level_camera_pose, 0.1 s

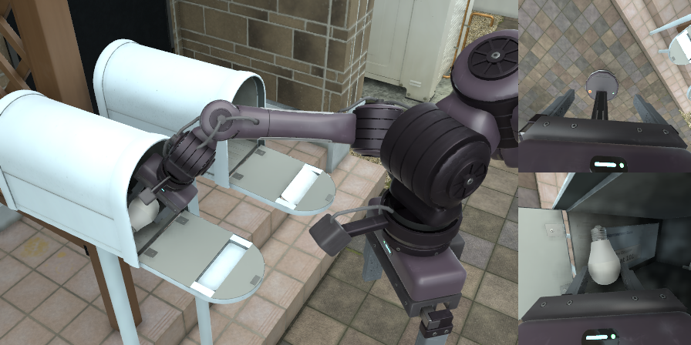R -230 728 799, -53 81 24, -74 -58 34, 57. L 140 465 341, 0 100 0, -22 0 98, 110. Camera 1835, 0 63 78, 100 0 0
R442682450447581524426442534057 L535616335500600500478500598110

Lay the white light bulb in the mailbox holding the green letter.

R445680449447581524427442534054
